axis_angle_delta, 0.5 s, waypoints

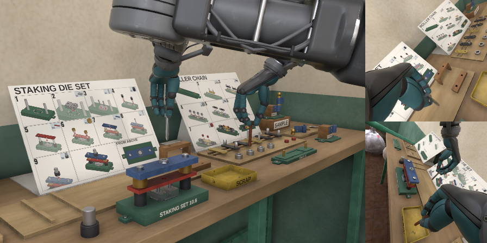R 497 25 175, 0 -1 -100, 56 83 -1, 6, tips 15 36 124, 21 56 125, 4 59 125, -12 52 122. L 613 215 203, 1 0 -100, -94 35 -1, 6, tips 15 -36 124, 21 -58 126, 4 -56 125, -13 -52 122. Base. Camera -165 759 354, 78 -60 -18, -61 -80 0

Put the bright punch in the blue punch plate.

right position: 0.0 0.0 0.0; rotation: -0.99 -0.09 -0.12 0.1; gripper: 0.0; thumb: 0.0 1.1 -0.4; index: 0.0 -0.4 -0.1; middle: 0.1 -0.7 -0.3; ring: 0.0 0.0 0.0
left position: -10.2 7.8 -0.5; rotation: 0.11 0.97 -0.23 0.5; gripper: 0.0; thumb: 0.2 -1.7 -0.6; index: -0.1 1.1 -0.4; middle: 0.0 0.4 -0.2; ring: 0.0 0.0 0.0
